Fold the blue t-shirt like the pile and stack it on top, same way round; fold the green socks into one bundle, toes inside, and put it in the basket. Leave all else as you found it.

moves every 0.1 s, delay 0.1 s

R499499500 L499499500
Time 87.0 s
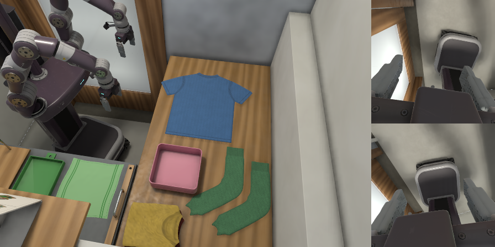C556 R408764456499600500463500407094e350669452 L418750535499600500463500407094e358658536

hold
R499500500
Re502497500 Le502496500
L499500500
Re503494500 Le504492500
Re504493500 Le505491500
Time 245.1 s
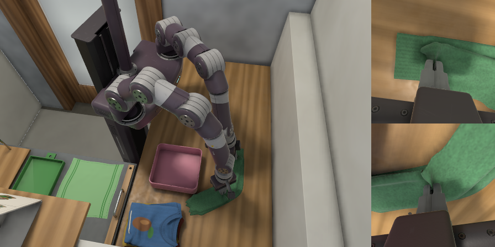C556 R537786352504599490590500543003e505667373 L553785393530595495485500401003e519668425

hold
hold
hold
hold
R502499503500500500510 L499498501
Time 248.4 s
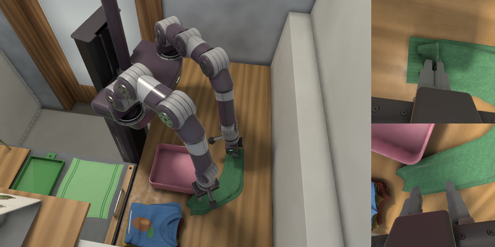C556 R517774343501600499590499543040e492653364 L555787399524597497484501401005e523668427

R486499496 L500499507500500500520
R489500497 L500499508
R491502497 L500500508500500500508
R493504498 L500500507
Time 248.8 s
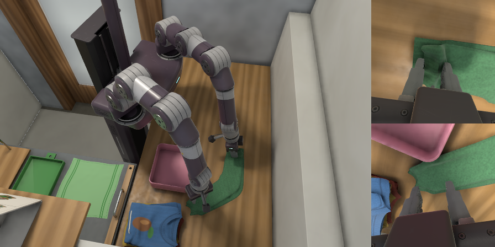C556 R510774340501600500590499543040e489652361 L555787401524597496484500401038e524668428

R493505498 L500499507
R494507498 L500497507
R495509499 L500495507500500500503
R496510500 L500492507500500501500
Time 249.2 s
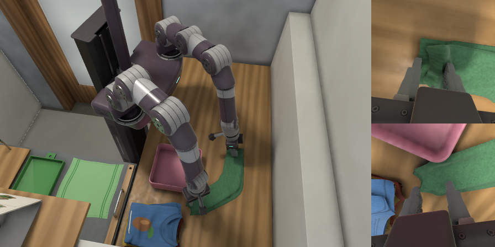C556 R508777339500600500590500543040e488654359 L556786403524597496484500401040e525667429

R497509500 L500489506
R498506501 L500487506500500502500
L499486507
L499486508501500501500
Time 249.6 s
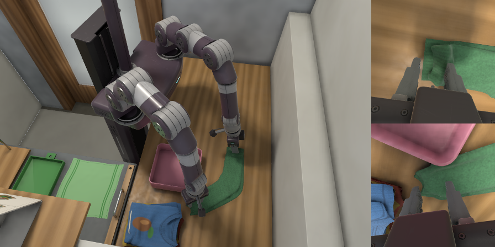C556 R507781339500600500590500543040e488658358 L556782405521598496484500401040e526663431

L499487508
L499489509
L499490511
L499490513
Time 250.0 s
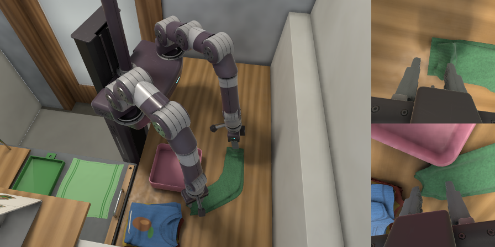C556 R507780339500600500590500543040e488658358 L556777408521598497484500401040e526657433

L498490514
L498491515
L498492516
L498492517
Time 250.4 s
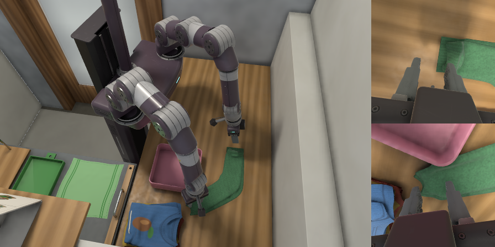C556 R507780339500600500590500543040e488658358 L556773414521598497484500401040e526652436

L497492517
L498495512500500501500
hold
hold
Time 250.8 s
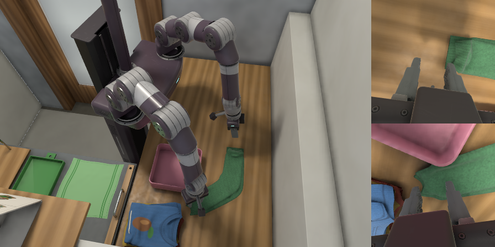C556 R507780339500600500590500543040e488658358 L555770419520598497484500401040e527648439

hold
hold
hold
R500501501
R500503501
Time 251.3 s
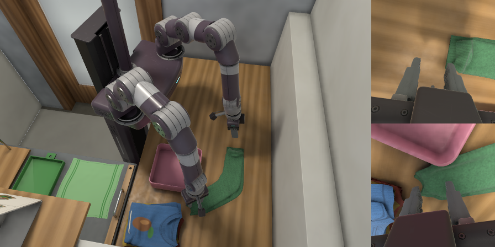C556 R507780339500600500590500543040e488658358 L555770419520598497484500401040e527648439

R500506501
R500508501
R500510502
R500511502
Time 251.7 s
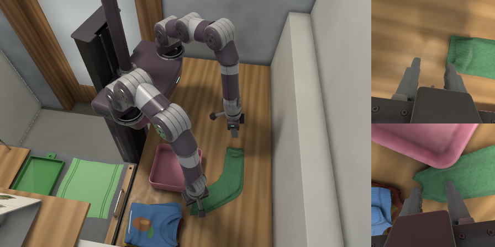C556 R507783339500600500590500543040e489660357 L555770419520598497484500401040e527648439

R500511501
R500510501
R500506501
R500504501
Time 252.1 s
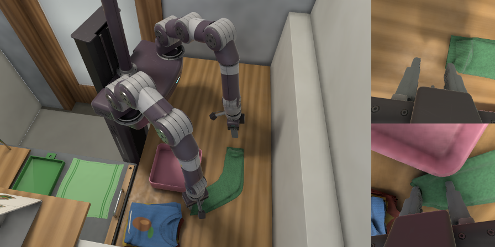C556 R507788339500600500590500543040e490665356 L555770419520598497484500401040e527648439

R500502501
hold
hold
hold
R500500501
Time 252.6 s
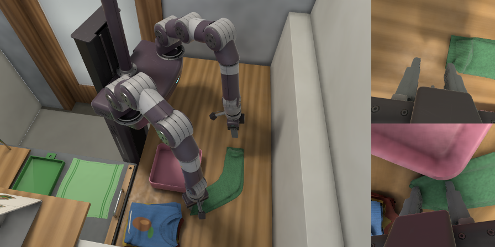C556 R507790339500600500590500543040e490666356 L555770419520598497484500401040e527648439

hold
R499500501
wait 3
R500501501
hold
hold
R499501501
hold
R500501502
R501501502500500501495
R501501502
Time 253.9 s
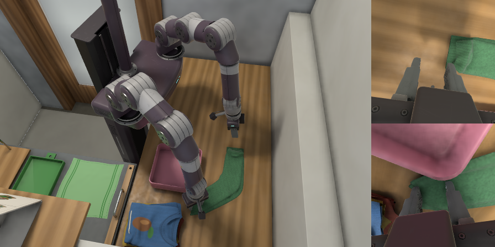C556 R508790339501600500590499543040e491667356 L555770419520598497484500401040e527648439

R502501502500500500495
R502501502
R501501502499500500495
R502501503
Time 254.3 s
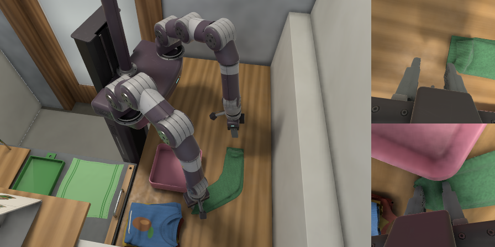C556 R508790339500600500590500543030e491667356 L555770419520598497484500401040e527648439

R502501503500500500495
hold
R501501502500500500495
R502501502
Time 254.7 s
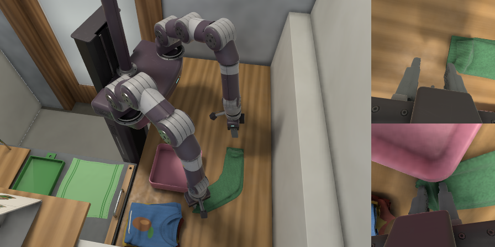C556 R509790340500600500590500543020e492667357 L555770419520598497484500401040e527648439

R502501502500500501495
R502501502
R501501502500500500497
R501501503
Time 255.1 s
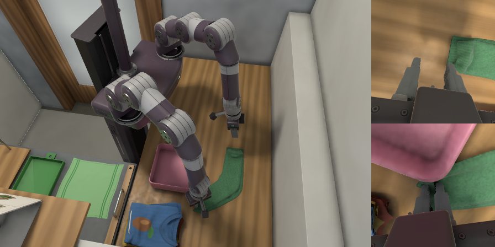C556 R510790340500600500590500543011e492667357 L555770419520598497484500401040e527648439

R501501503
R501501502
hold
hold
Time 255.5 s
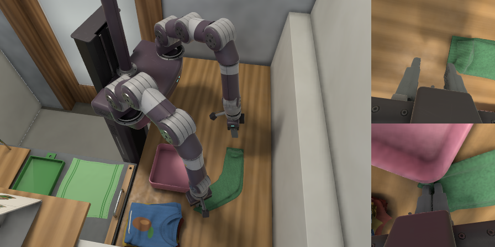C556 R511790340500600500590500543006e493667358 L555770419520598497484500401040e527648439

R500501501500500500495
hold
hold
hold
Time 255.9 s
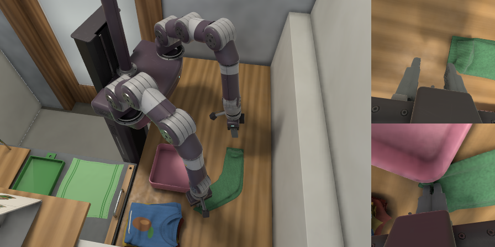C556 R511790340500600500590500543004e493667358 L555770419520598497484500401040e527648439

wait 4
R500500502
R500498502
R500495501500499500500
R500492502500498500500
R501490503500498500500
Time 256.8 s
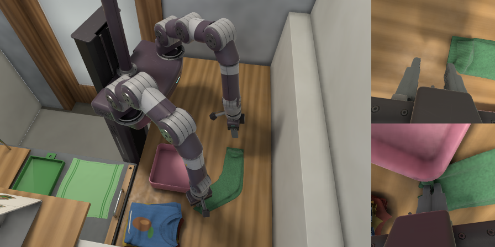C556 R511789340500600500590500544004e493666358 L555770419520598497484500401040e527648439

R503488503500498500500
R505486504500497500500
R506486505500497500500
R508486506500497500500
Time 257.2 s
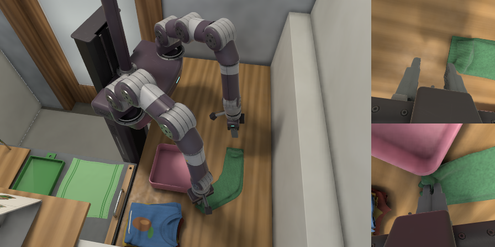C556 R512785341500600500588500547004e493662360 L555770419520598497484500401040e527648439

R510486508500497500500
R512486510500497500500
R512488510500497500500
R508492507
